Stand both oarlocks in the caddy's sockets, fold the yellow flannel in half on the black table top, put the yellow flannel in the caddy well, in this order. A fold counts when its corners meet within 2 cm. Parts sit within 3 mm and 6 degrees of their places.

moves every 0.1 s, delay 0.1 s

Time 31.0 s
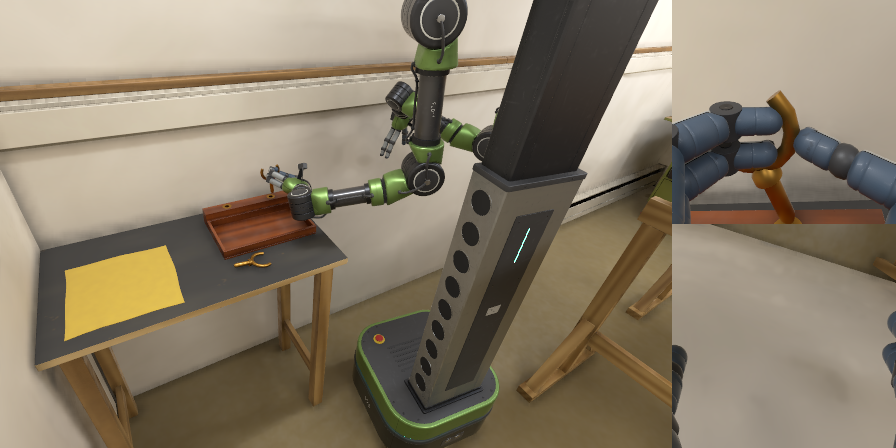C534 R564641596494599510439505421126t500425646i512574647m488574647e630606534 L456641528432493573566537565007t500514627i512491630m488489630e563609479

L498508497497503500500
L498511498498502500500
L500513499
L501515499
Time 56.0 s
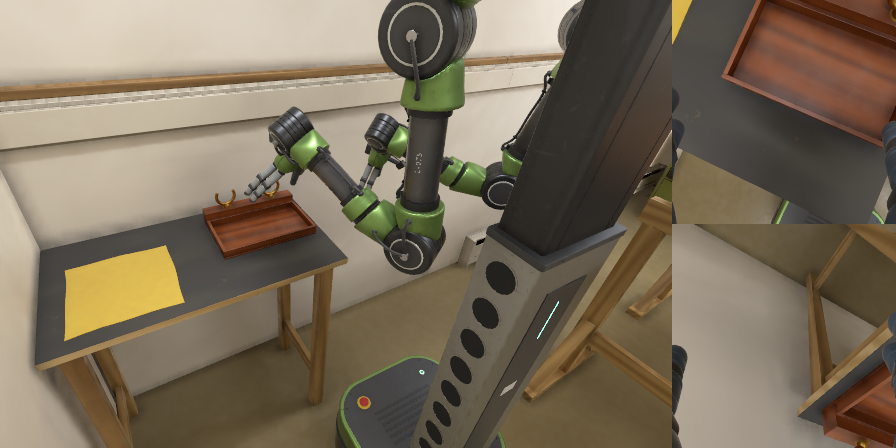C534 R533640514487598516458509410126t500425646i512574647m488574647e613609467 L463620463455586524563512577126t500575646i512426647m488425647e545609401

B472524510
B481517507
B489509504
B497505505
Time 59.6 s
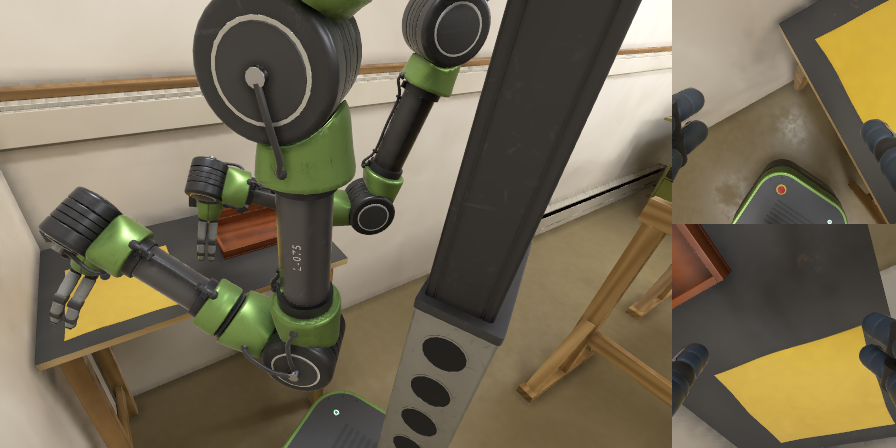C534 R426642436484599507516510402097t500442645i512556646m488556646e522607429 L392628372458591496503505600098t500559645i512443647m488443647e494610337

R467507500500490496500t500513500i500487500m500487500 L471525546507486490500t500488500i500512500m500512500
R467507500500490496500t500501500i500499500m500499500 L469525545506486490500t500488500i500512500m500511500
R467506499499490496500t500507500i500494500m500494500 L467524544506486490500t500496500i500503500m500503500
R468506499499490495500t500504500 L465523543505486490500t500489499i500508499m500509499
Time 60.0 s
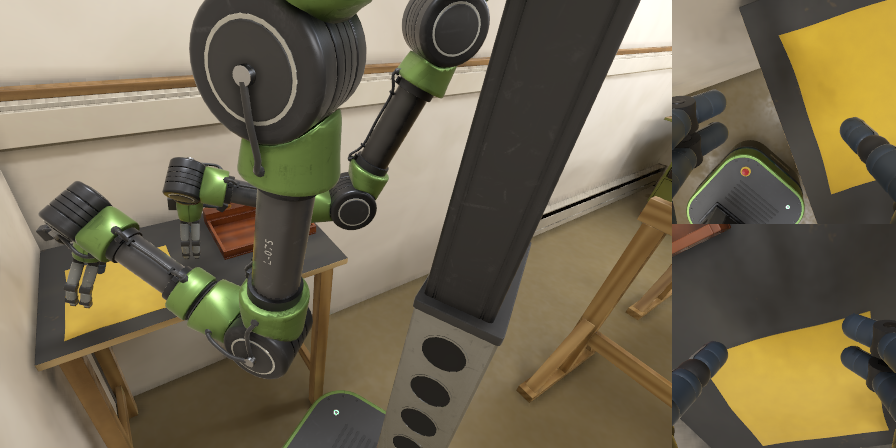C534 R415645436489599505527508404077t500452645i512546647m488546647e512604428 L383636388470595496486500599071t500545646i512457647m488457647e481610341

R468505499499490495500t500507500 L463521542505486489500t500497500i500502500m500502500
R469505500499490495500t500515498i500488499m500488499 L461519541505485489500t500489499i500509500m500509500
R470504499498490496500t500503500i500497500m500497500 L460517539505485488500t500502500i500500501m500499500
R474503499498491496500t500498500i500500501m500500501 L461514536505485489500i500499500
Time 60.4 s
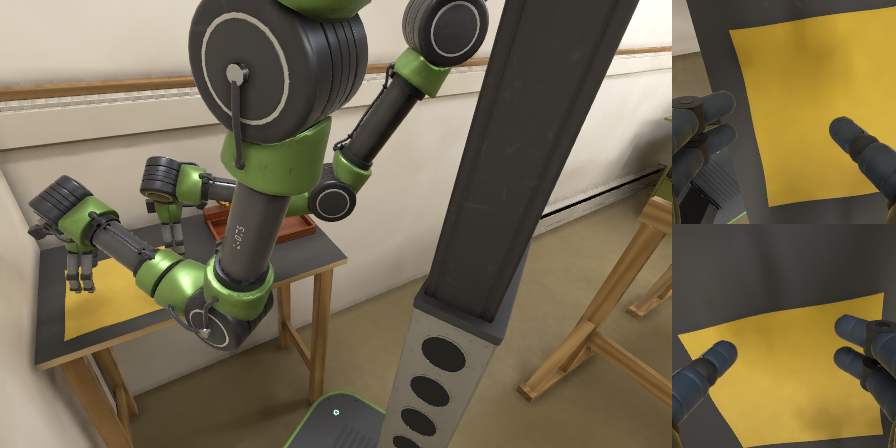C534 R404647436495600503539505408058t500463645i512538646m488538646e501599428 L371644402484599497470498595058t500537645i512462647m488462647e465607350

R478501499498493497500i500504501m500504501 L463511532504486489500
R483500500499494497500i500502500m500502500 L469507525503487491500m500498500
R486500500499495498500 L476504519502490493500
L486501511502494496500
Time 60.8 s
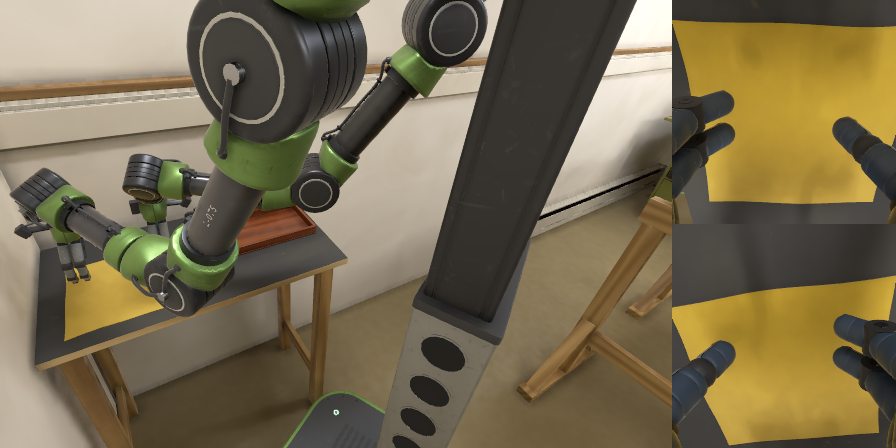C534 R397648436499600500547501412064t500459645i512540647m488540647e493594428 L360648413497600499455500589064t500541645i512460647m488460646e448599359

R497499500 L494499505501497498500
hold
hold
L501499500
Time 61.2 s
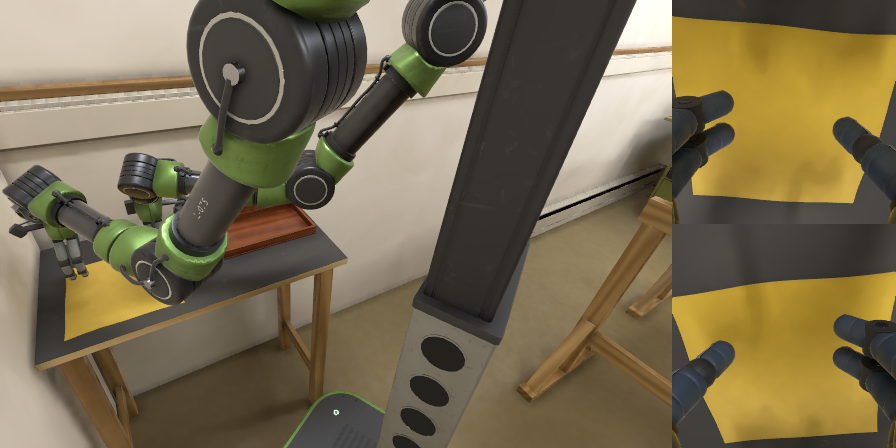C534 R395648436500600500548500413065t500458645i512540647m488540647e490592428 L357648415500600500451500587065t500541645i512460646m488460646e443596361

hold
R501507500 L500506499
R501518498500499500500 L498518496
R502533497 L496532492500499500500
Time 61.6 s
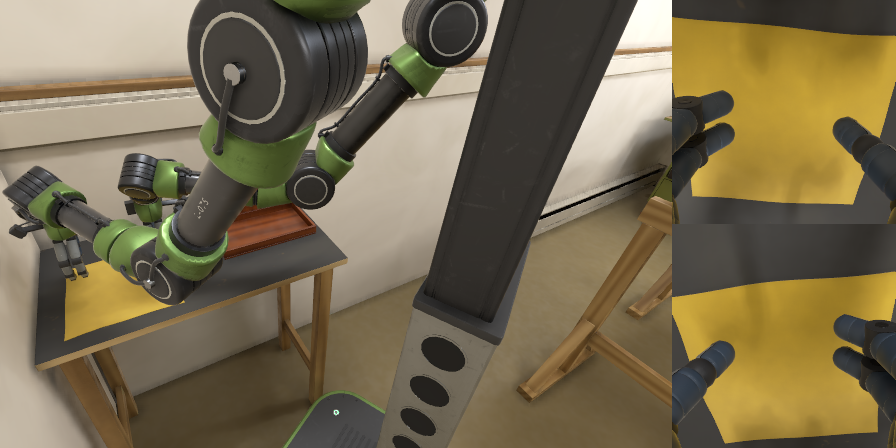C534 R395649436500600500548500413065t500458645i512540647m488540647e490592428 L357650415500600500451500587065t500541645i512460646m488460646e443596361

R503544495500498500500 L495544488
R503547496 L495546488500498500500
R503541497 L497540491
R502531498 L499531496
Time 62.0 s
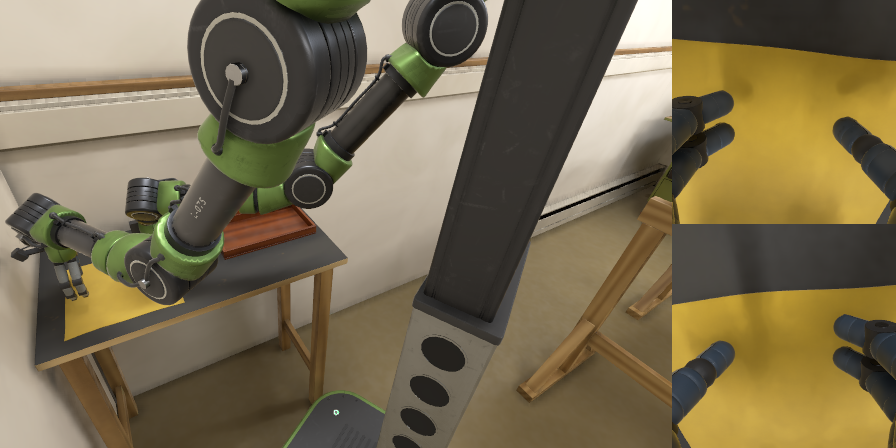C534 R395664435500600500550500413065t500458645i512540647m488540647e489592428 L355663412501600500450501587065t500541645i512460646m488460646e442595360

R502523500 L501523498
R502516500 L501516500500500501500
L502508500
hold
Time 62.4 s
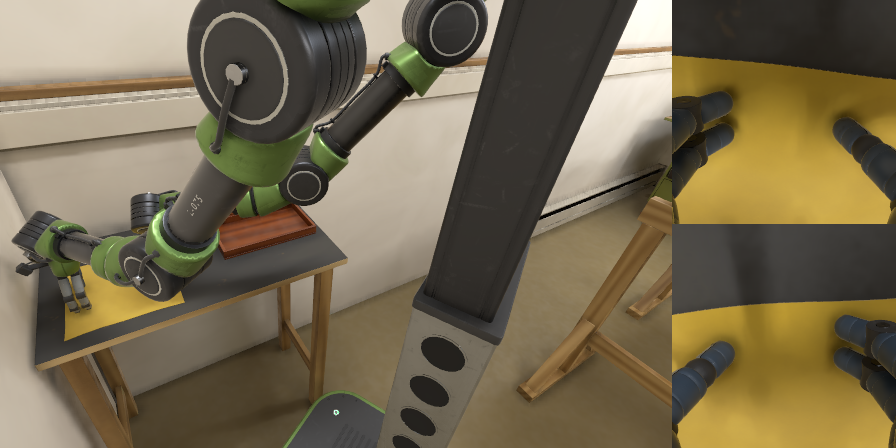C534 R395671435500600500550500414065t500458645i512540646m488540646e487590427 L354671411501600500450501586065t500541645i512459646m488459646e440594361

hold
Ri500501501 Lt500500501
hold
Rt500504501i500496501m500496501 Lt500496501i500505501m500504501
Rt500512500i500488500m500488500 Lt500488500i500512500m500512500
hold
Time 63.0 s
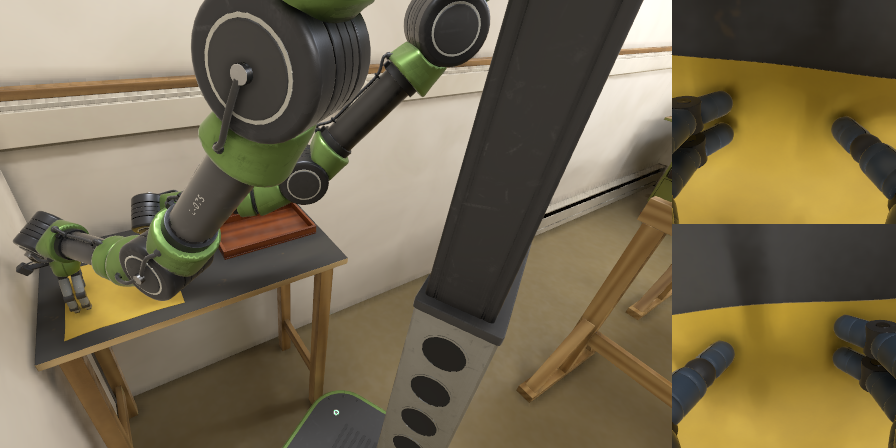C534 R395671435500600500550500414064t500458646i512540646m488540647e486589427 L355671411500600500450500586064t500540646i512459647m488459647e439594361

Rt500500499i500497500m500496500 Lt500499500i500512500m500512500
Rt500508498i500492499m500492499 Lt500504500i500512500m500512500
Rt500517496i500485498m500485498 Li500512500m500501500
Rt500524494i500480496m500480496 Li500512500m500499500
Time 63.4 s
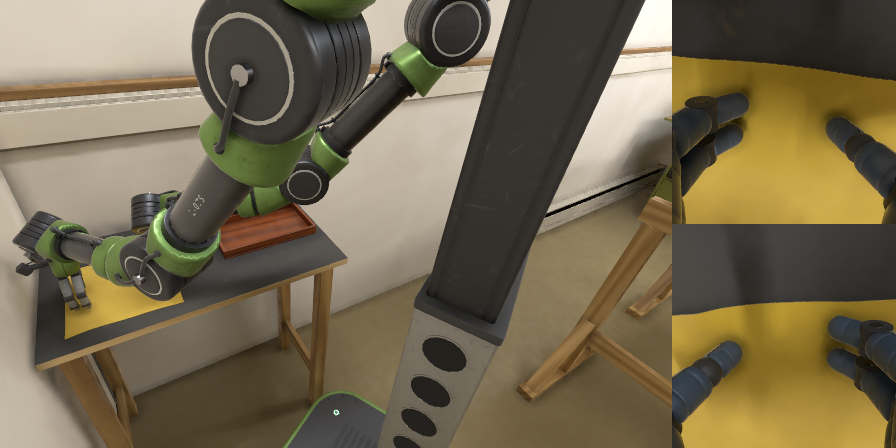C534 R395671434500600499550499414053t500465645i512536646m488535646e486589427 L355671411500600500450500586052t500537646i512470647m488466647e439594361

Rt500520494i500480496m500480496 Lt500495499i500503499m500503499
Rt500514496i500482497m500480496 Lt500485497i500509497m500510498
Rt500493505i500504503m500503502 Lt500477494i500516495m500517496
Rt500493507i500503504m500508503 Lt500476494i500520495m500518496
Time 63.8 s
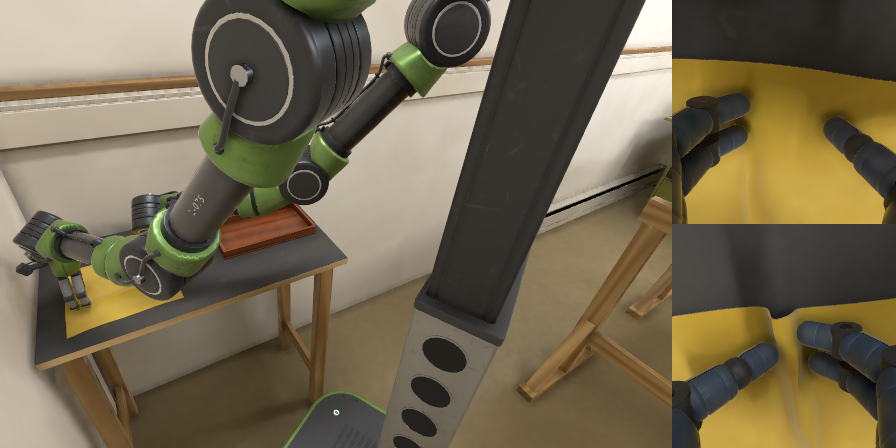C534 R395671434500600499550499414013t500489639i512515643m488522644e486589427 L354671411500600499449501586043t500532644i512471646m488470646e439594361

Rt500494506i500502504 Lt500482494i500518495m500517496
Rt500500502 Lt500488497i500513497m500517497
Rt500500501i500498501 Lt500492498i500510498m500514497
Ri500500501m500500501 Lt500493499i500508499m500511498
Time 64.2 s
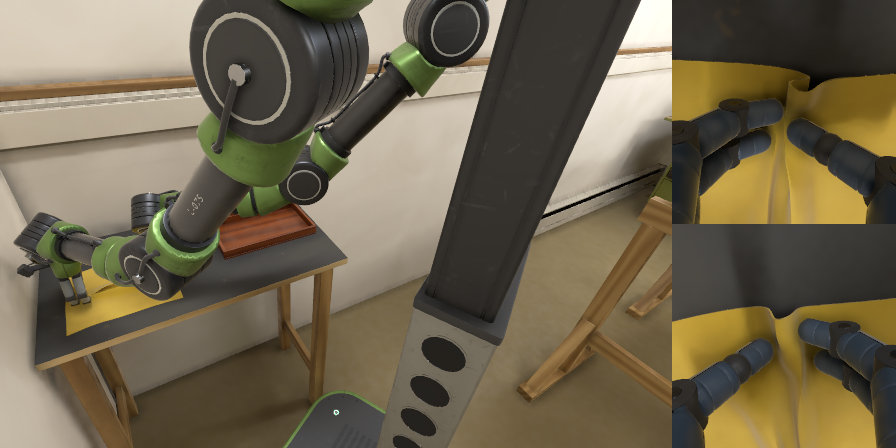C534 R395671435500600500550500414021t500484645i512518646m488527646e486589427 L355672411500600499450501586003t500509639i512492641m488487642e439594361

R501499500500500500500t500508497i500494498m500493499 Lt500494499i500507500m500509499
Rt500516493i500488496m500486497 Lt500494499i500506500m500507499
Rt500520490i500484494m500483495 L501499500t500492498i500506499m500508498
R501499501t500515493i500487495m500486496 Lt500491497i500507498m500508498
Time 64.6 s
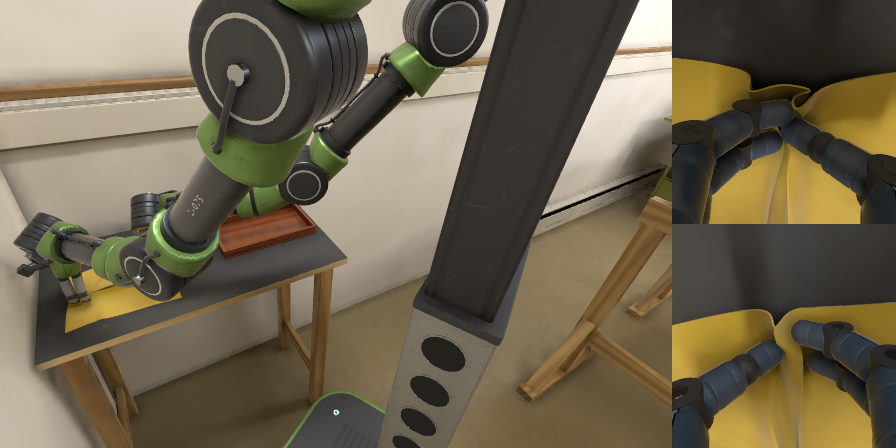C534 R395671434500600500550500414004t500494641i512511644m488519645e486589427 L355672411500600500450500586000t500507640i512498642m488493642e440594361

Ri500490496m500490497 Lm500509497
Rt500506499i500491498m500496500 Lt500494498i500505499m500507498
R502500500t500503500i500493498m500498500 Lt500499501i500500501m500503500
R503502501t500501501i500494499m500500501 L502501499t500502502i500498502m500500501
R504504501t500499501i500496499m500501501 L502502499t500503502i500497502m500499501
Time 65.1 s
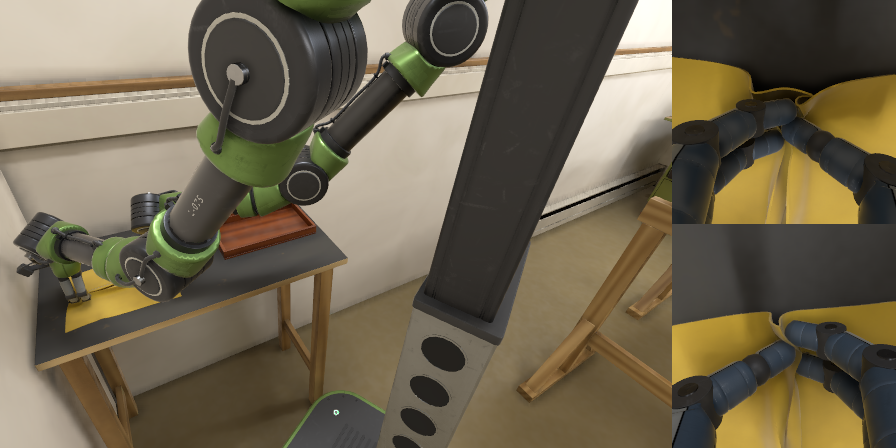C534 R395671434500600500550500414000t500498640i512509644m488513644e486589427 L355671411500600500450500586000t500508641i512499643m488493644e440594361

Rt500497502i500498500m500503501 Lt500504502i500497502m500498502
Rt500496503i500499500m500504501 L502502500t500504502i500496502m500497502
Rt500495504i500500501m500504502 Lt500504502
Rt500495503i500501501m500504501 Lt500504502i500496502
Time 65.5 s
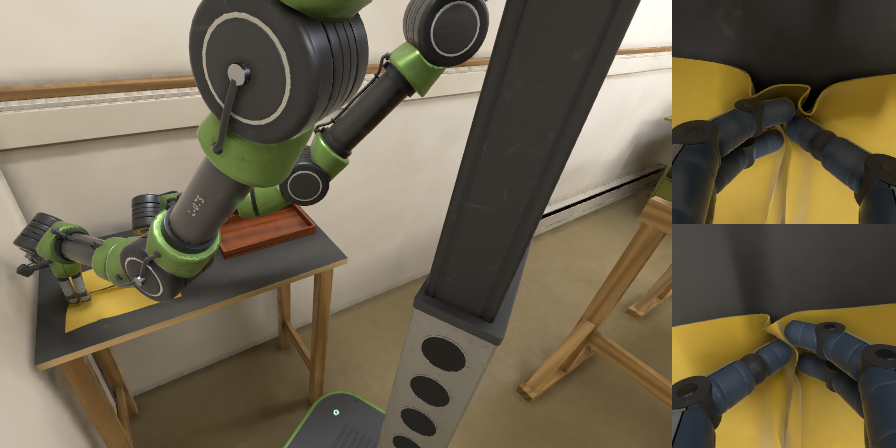C534 R395671434500600500550500414000t500496642i512509645m488516645e487590427 L355671411500600500450500586000t500510643i512498644m488493644e440594361

Rm500503501 Lm500496502
Ri500501501 Li500496502
Lt500504502
Rt500497502 Lt500503502m500497502
R503502501t500500501i500498500m500499500 L502502500t500499500i500499501m500500501
R503500502t500503499i500496499m500497499 L502501500t500497499i500502500m500502500
Lt500496499
Rt500503499 Lm500502500
R502499501m500498500 L502500500m500502500
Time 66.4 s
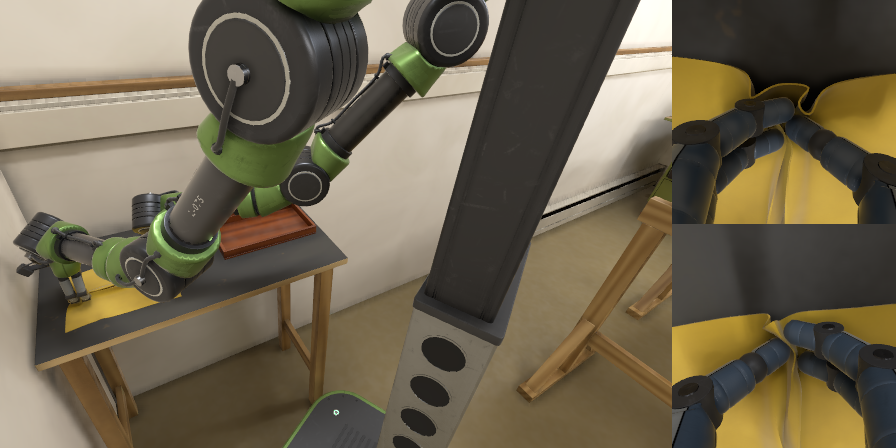C534 R395671435500600500550500414000t500495643i512509645m488515645e487590427 L355671411500600500450500586000t500510643i512498645m488493645e440594361

Li500502499m500503499
R501495500t500503499i500496499 L502496500t500496498i500503499
R500491499i500495499 L503491501
R500486499m500499500 L504486501
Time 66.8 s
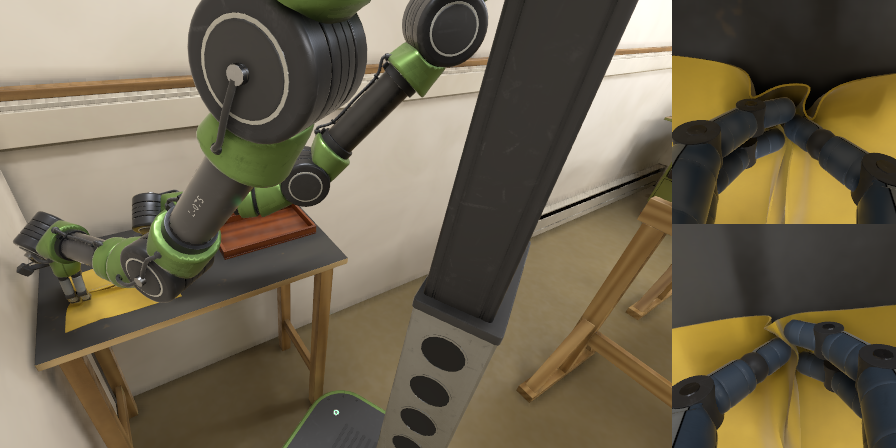C534 R395670435500600500550500414000t500496643i512509646m488514645e487590427 L355671411500600500450500586000t500509643i512498644m488494645e440594361

R499484498 L504483502t500497499
R500484499t500504499m500499500 L504483501
R499485499i500495498m500499500 L503484502
R500490500 L503489501
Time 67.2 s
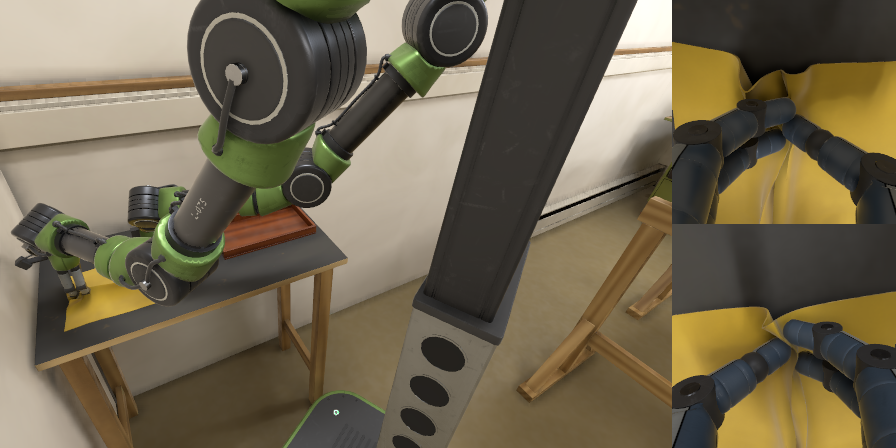C534 R395665434500600500550500414000t500496644i512508646m488513645e488591427 L356666411500600500450500586000t500508643i512499645m488495645e442596360

R500494500t500504498i500494498m500498500 L502493501
hold
Rt500505498
hold
hold
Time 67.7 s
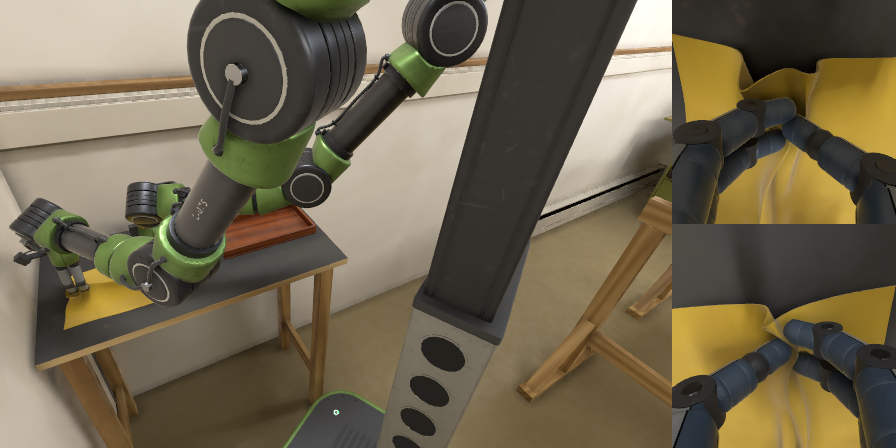C534 R394664434500600500550500414000t500496644i512509646m488512645e488591427 L356664412500600500450500586000t500508643i512499645m488495645e443596360

Ri500493498
hold
L502499501
R502499501m500499500
hold
L501499501
Ri500493497
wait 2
Lt500499500i500499500m500500501
Lt500509502i500488502m500490502
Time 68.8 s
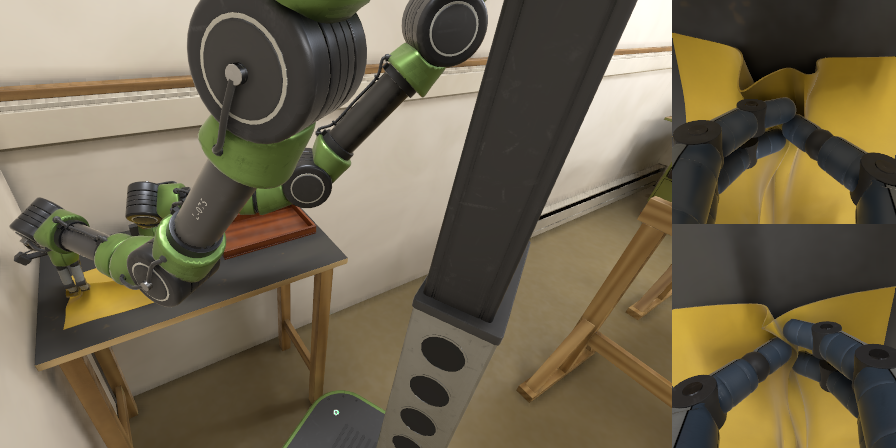C534 R395664434500600500550500414000t500496644i512508647m488511645e488591427 L356664412500600500450500586000t500508643i512499645m488495645e443596360

Lt500521502i500475502m500479502
Lt500524502i500471501m500476501
Lt500519501i500479501m500480501
Li500488500m500488500
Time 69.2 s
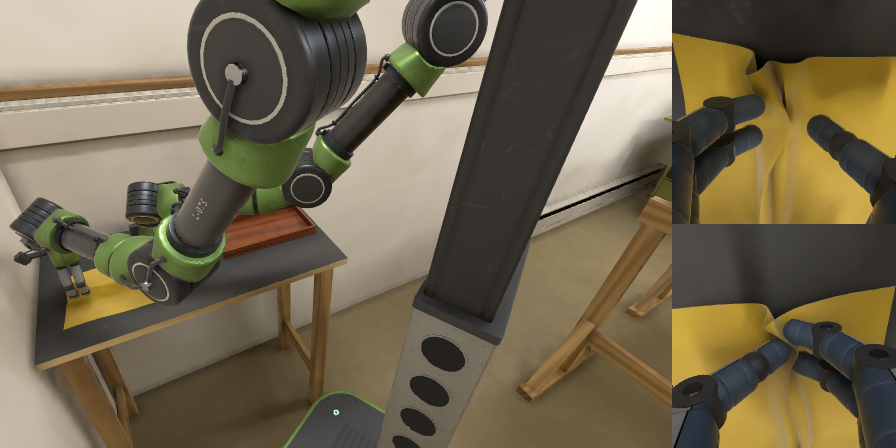C534 R395664434500600500550500414000t500496644i512508647m488511645e488591427 L356664412500600500450500586035t500527645i512475647m488475647e443596360

hold
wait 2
Li500499500
L502499501
L504499503
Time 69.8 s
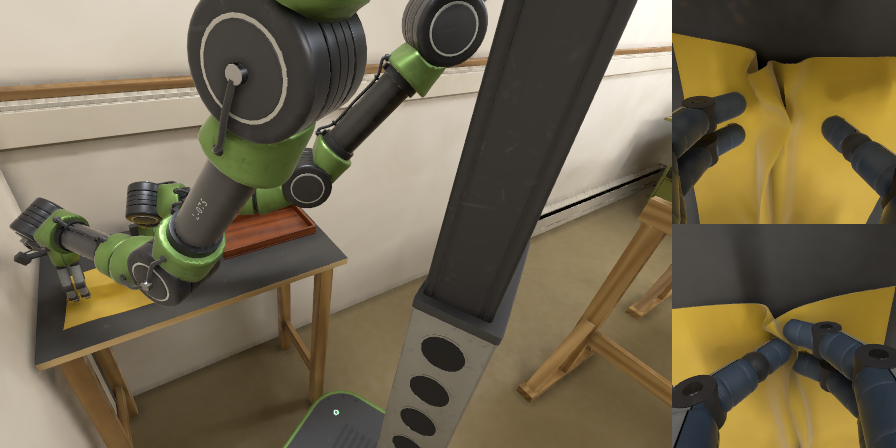C534 R395664434500600500550500414000t500496644i512508647m488511645e488591427 L356664412500600500450500586049t500534646i512467647m488467647e443596360

L505499504
L506499505
L506500505
hold
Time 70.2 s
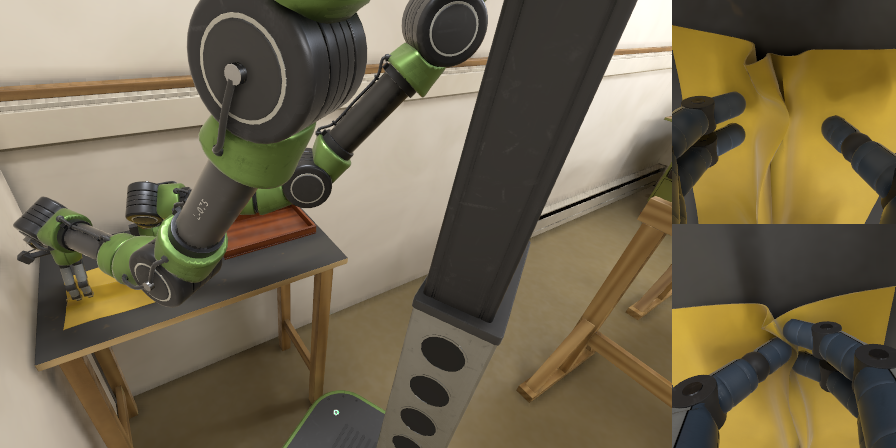C534 R395664434500600500550500414000t500496644i512508647m488511645e488591427 L357664413500600500450500586050t500534646i512467647m488467647e443596360

hold
L501499500
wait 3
L502507500
L502515499
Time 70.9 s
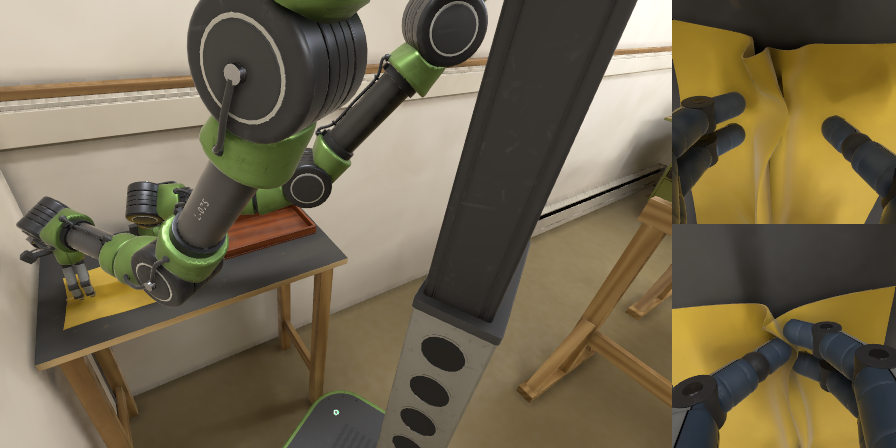C534 R395664434500600500550500414000t500496644i512508647m488511645e488591427 L358664414500600500450500586050t500534646i512467647m488467647e444596361

L502520499
L502519500
L501512500
hold
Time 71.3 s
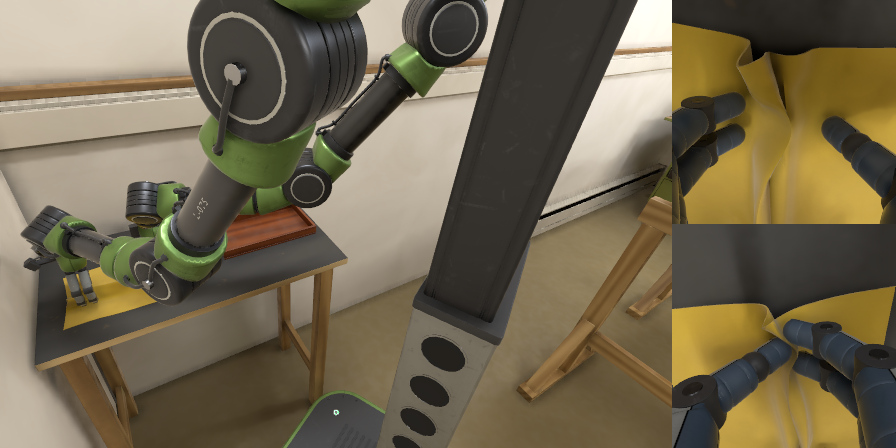C534 R395664434500600500550500414000t500496644i512508647m488511645e488591427 L358670413500600500450501586050t500534646i512467647m488467647e443596361

hold
hold
Lt500501500m500501500
hold
Lt500497500i500503500m500504500
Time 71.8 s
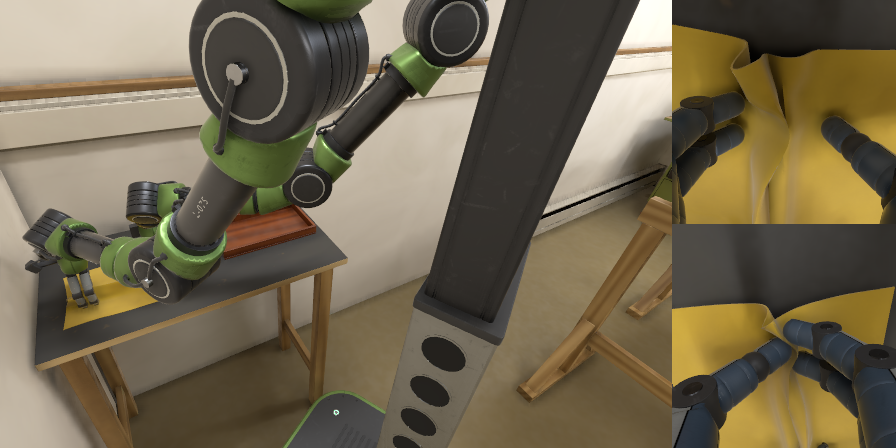C534 R395663434500600500550500414000t500496644i512508647m488511645e488591427 L358671413500600500450500586050t500533645i512467647m488466647e442595361

Lt500488500i500512500m500512500
hold
L502502500t500488500i500512500m500512500
Lt500489500i500512500m500500499
Lt500495499i500503499m500507499
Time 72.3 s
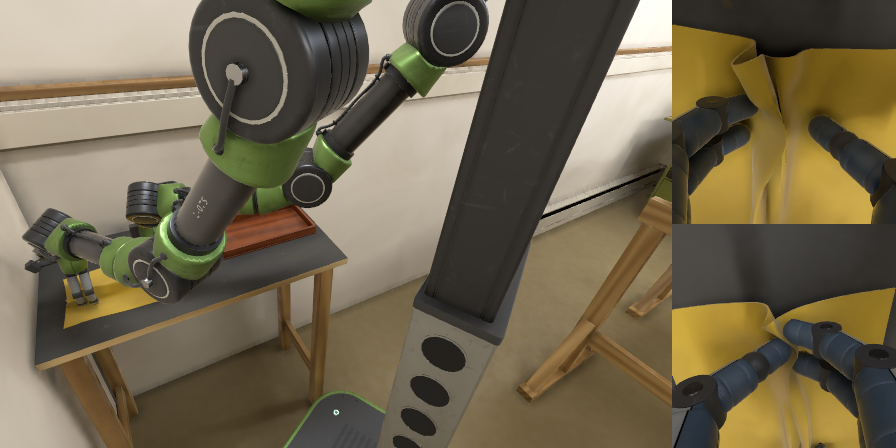C534 R395663434500600500550500414000t500496644i512508647m488511645e488591427 L358671413500600500450501586033t500524646i512477647m488471647e442595361

Lt500491497i500506498m500513498
Lt500487495i500509497m500516497
hold
hold
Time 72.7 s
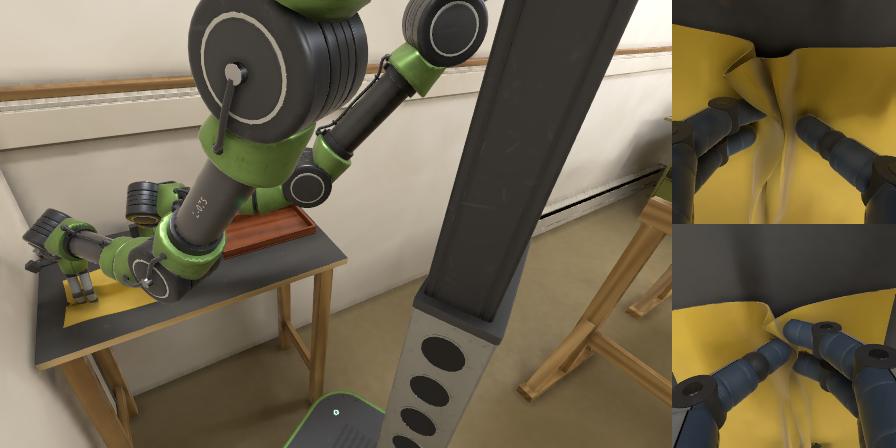C534 R395664434500600500550500414000t500496644i512508647m488511645e488591427 L358671413500600499450501586016t500514643i512484645m488476646e442596361

Lt500496499i500505499m500509498
Lt500497499i500505499m500506499
Lt500497499
Lt500497500
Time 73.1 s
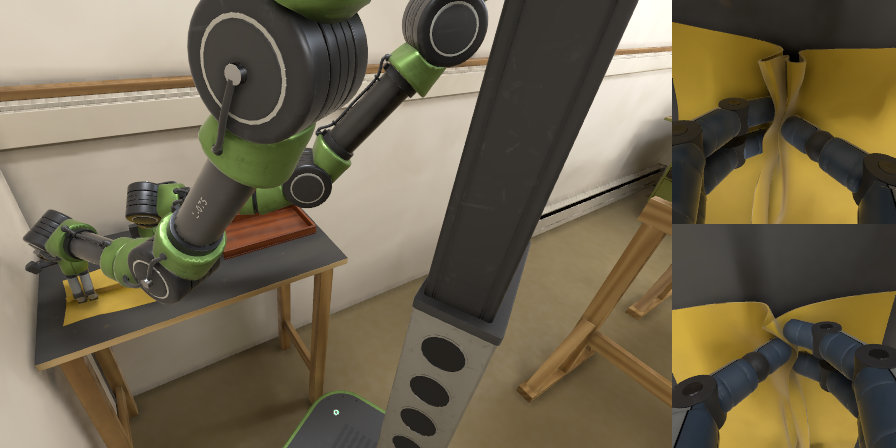C534 R395664434500600500550500414000t500496644i512508647m488511645e488591427 L358671413500600500450501586001t500507641i512490644m488488644e442596361

Lt500498500i500503499
Lt500500501i500502500m500501501
Lt500501501i500501500m500499501
Lt500502502
Lt500502502i500500501m500498501
Lt500503501i500499501
Lt500503501m500497501
Lt500503501i500499501
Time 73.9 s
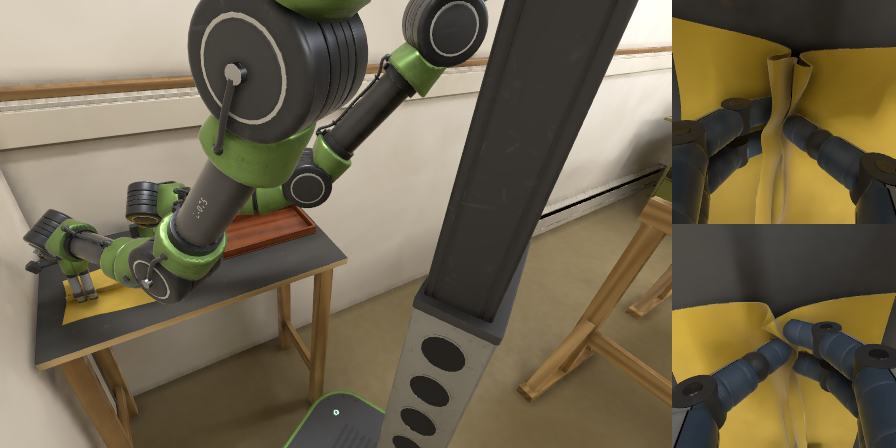C534 R395664434500600500550500414000t500496644i512508647m488511645e488591427 L358671413500600500450500586002t500508643i512490645m488489645e442596361

Lm500497501
Lm500498501
Lt500499500i500501500m500501500
Lt500496498i500503499m500503499
Lm500503499
Lt500496499i500503499
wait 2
L502496501i500503499m500502500
L503491501i500504499
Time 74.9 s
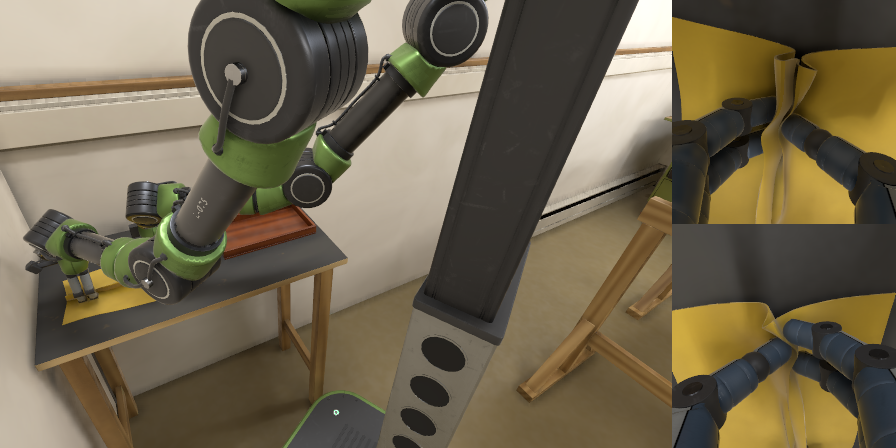C534 R395664434500600500550500414000t500496644i512508647m488511645e488591427 L358671413500600500450500586000t500507643i512490645m488489645e442596361

L503486501t500497499
L503482501m500502499
L504483501
L504484502t500497499m500502499
